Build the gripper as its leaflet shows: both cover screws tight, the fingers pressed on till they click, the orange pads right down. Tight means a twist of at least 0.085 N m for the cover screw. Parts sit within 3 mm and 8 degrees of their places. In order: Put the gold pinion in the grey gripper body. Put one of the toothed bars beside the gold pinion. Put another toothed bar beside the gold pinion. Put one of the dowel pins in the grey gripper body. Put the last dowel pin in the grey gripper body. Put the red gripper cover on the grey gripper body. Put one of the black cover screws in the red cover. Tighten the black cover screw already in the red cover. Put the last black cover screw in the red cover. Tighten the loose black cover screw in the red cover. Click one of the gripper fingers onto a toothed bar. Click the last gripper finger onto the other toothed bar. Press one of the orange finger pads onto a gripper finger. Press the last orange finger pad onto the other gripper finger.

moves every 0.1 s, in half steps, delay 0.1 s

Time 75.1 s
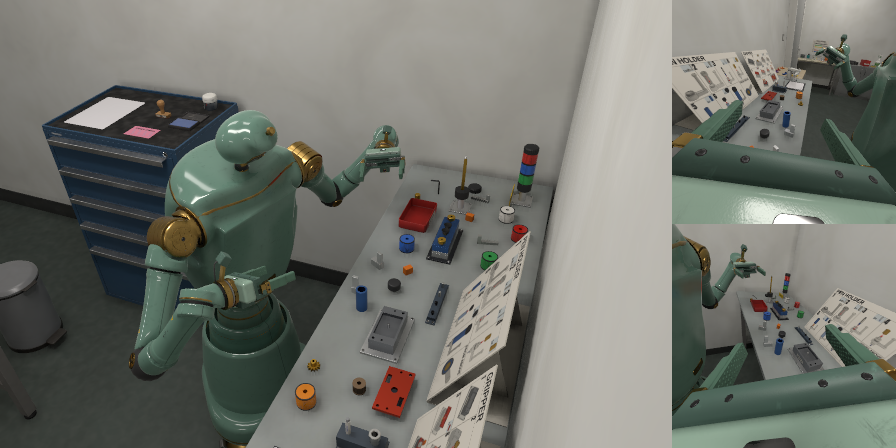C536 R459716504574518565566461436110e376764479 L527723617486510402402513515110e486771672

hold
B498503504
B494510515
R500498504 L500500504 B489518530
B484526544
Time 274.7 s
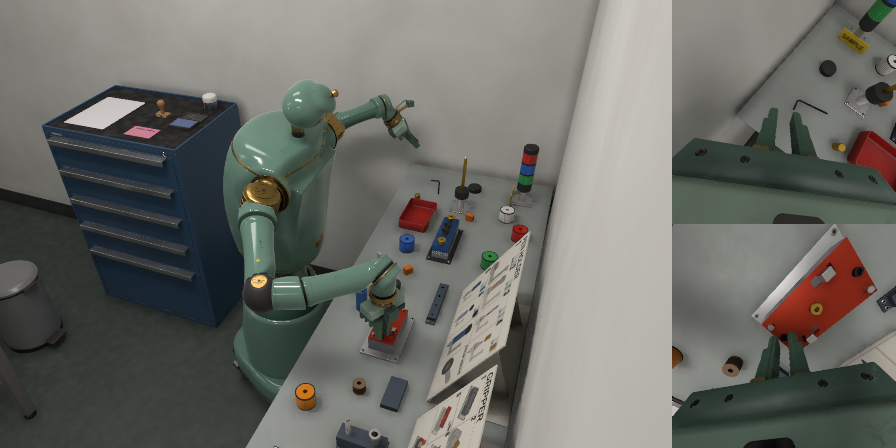C536 R520772503500600500568500573013e449722491 L569754724564577504506500400019e476745750

R498500499500392500500e501518503
R498498499501390498500
R499500502501390498500
R499500502498392499500
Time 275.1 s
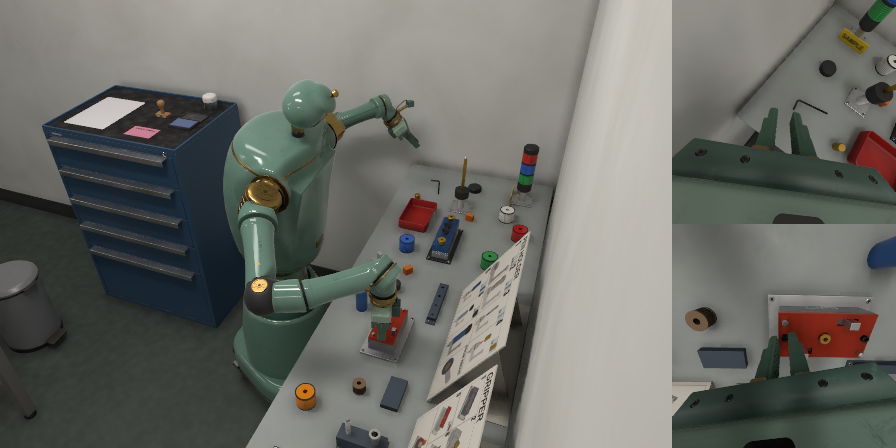C536 R520772502500600500504500600013e449725491 L569754724564577504506500400019e476745750

R499500502498392499500
R500498500500390500500
R500500500500390500500
R500500500500392500500
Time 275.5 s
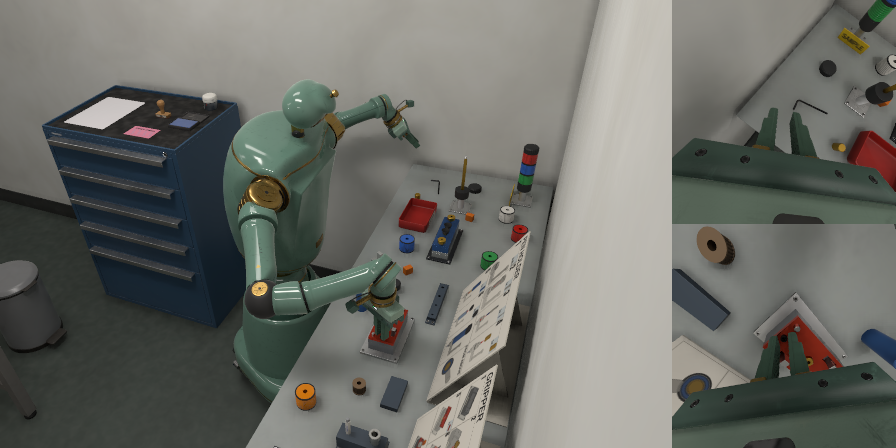C536 R520772503500600500424500565013e450728492 L569754724564577504506500400019e476745750

R498500499499392497500
R497500501501390498500e499524506
R499498502500390500500
R500500500498392499500
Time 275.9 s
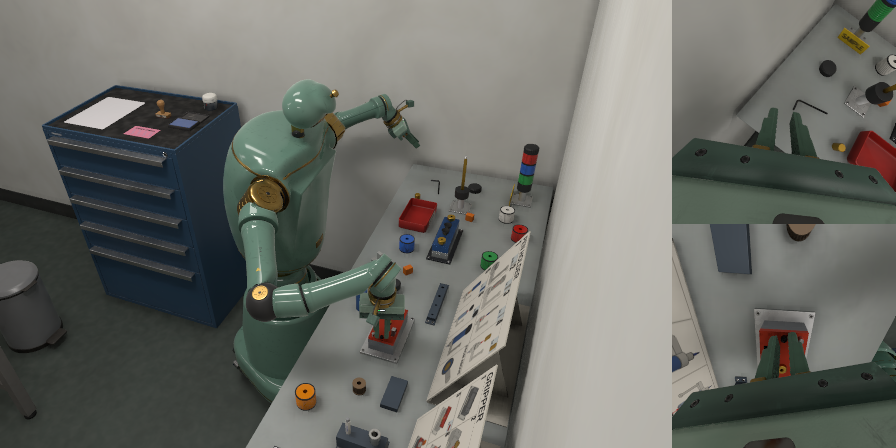C536 R520772503500600500401500490013e450732493 L569753724564577504506500400019e476745750

R500500500499392497500
R498500499500390500500
R499500502500390500500e508526510
R499500502500392500500
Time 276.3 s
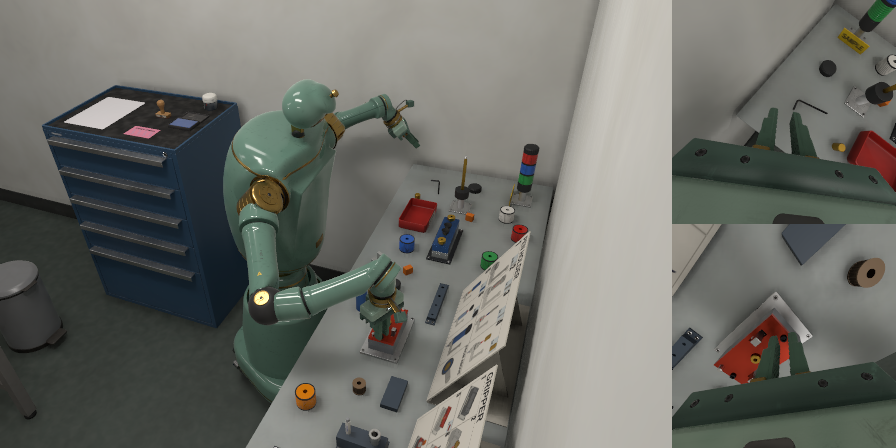C536 R520772502500600500438500421013e451737495 L569753724564577504506500400019e476745750

R500500500500392500500
R500500500501398498500e503512507
R500508500501436498500
R498516499500476500500
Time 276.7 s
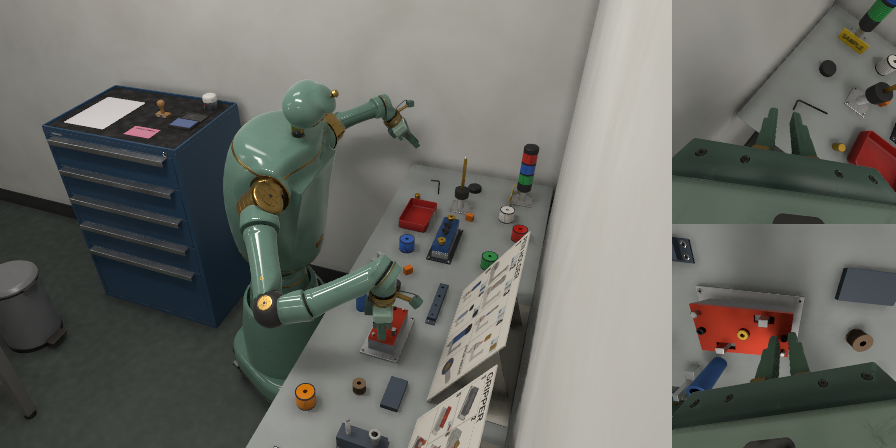C536 R520773503500600500502500400013e452740496 L569754724564577504506500400019e476745750

hold
R499504502
R499502502498502499487
hold
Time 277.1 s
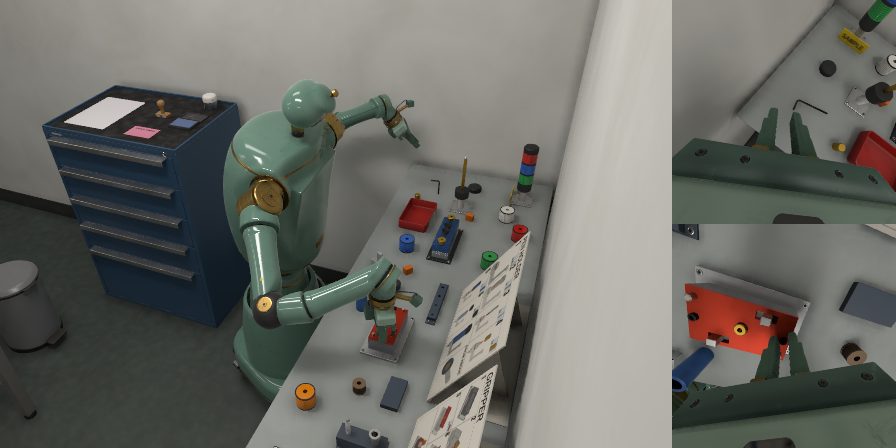C536 R520775502500600500512500401014e451741497 L569754724564577504506500400019e476745750

hold
hold
R500502500502506501500
R500500500502542501500
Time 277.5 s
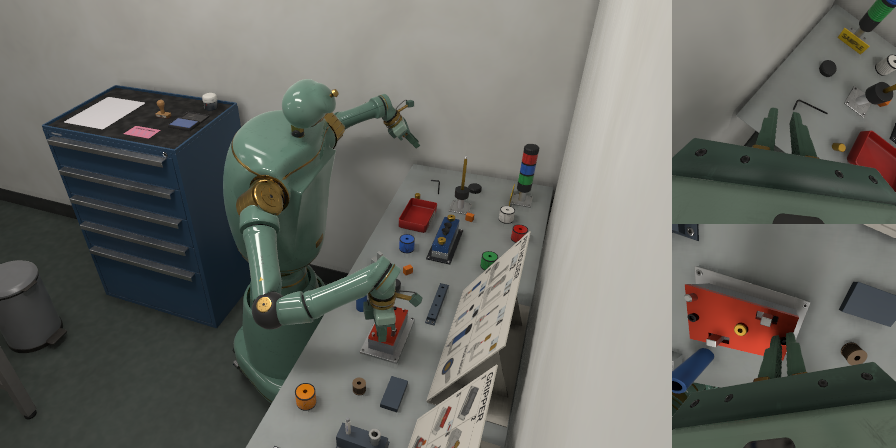C536 R520775503500600499512499401008e451741497 L569754724564577504506500400019e476745750

R500500500500582500500
R500500500500600500500
R500500500500604500500
R500500500501604503500
